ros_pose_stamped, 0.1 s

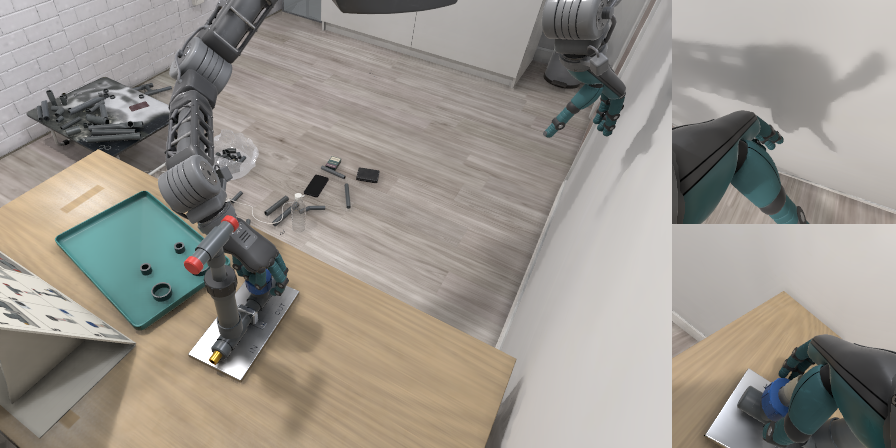R 540 -454 78, 0 -1 -100, 69 72 -1, 60, tips 15 9 124, 24 84 125, 6 84 125, -10 40 66. L 556 128 317, -3 -6 -100, -8 -100 6, 96, tips 15 12 123, 21 -106 124, 4 -106 125, -13 -107 122. Base. Camera 1078 -514 766, -66 25 -71, 31 95 5
right_pose: {position: {x: 0.5397, y: -0.4539, z: 0.0785}, orientation: {x: 0.375, y: 0.927, z: -0.005, w: 0.001}}
right_gripper: {position: 0.0595}
right_thumb: {thumb_x: 0.0152, thumb_y: 0.0092, thumb_z: 0.1244}
right_index: {index_x: 0.0237, index_y: 0.0838, index_z: 0.1252}
right_middle: {middle_x: 0.0061, middle_y: 0.0836, middle_z: 0.1250}
right_ring: {ring_x: -0.0101, ring_y: 0.0402, ring_z: 0.0658}
left_pose: {position: {x: 0.5563, y: 0.1283, z: 0.3165}, orientation: {x: 0.999, y: -0.039, z: -0.011, w: 0.029}}
left_gripper: {position: 0.0960}
left_thumb: {thumb_x: 0.0150, thumb_y: 0.0120, thumb_z: 0.1231}
left_index: {index_x: 0.0211, index_y: -0.1057, index_z: 0.1242}
left_middle: {middle_x: 0.0040, middle_y: -0.1062, middle_z: 0.1253}
left_ring: {ring_x: -0.0126, ring_y: -0.1069, ring_z: 0.1215}
base: {forward: 0.0000, left: 0.0000, turn_left: 0.000}

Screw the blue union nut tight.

right_pose: {position: {x: 0.5402, y: -0.4532, z: 0.0800}, orientation: {x: 0.162, y: 0.987, z: -0.002, w: 0.000}}
right_gripper: {position: 0.0551}
right_thumb: {thumb_x: 0.0152, thumb_y: 0.0148, thumb_z: 0.1244}
right_index: {index_x: 0.0237, index_y: 0.0782, index_z: 0.1253}
right_middle: {middle_x: 0.0061, middle_y: 0.0787, middle_z: 0.1250}
right_ring: {ring_x: -0.0101, ring_y: 0.0402, ring_z: 0.0653}
left_pose: {position: {x: 0.5564, y: 0.1283, z: 0.3166}, orientation: {x: 0.999, y: -0.039, z: -0.012, w: 0.030}}
base: {forward: 0.0000, left: 0.0001, turn_left: 0.000}
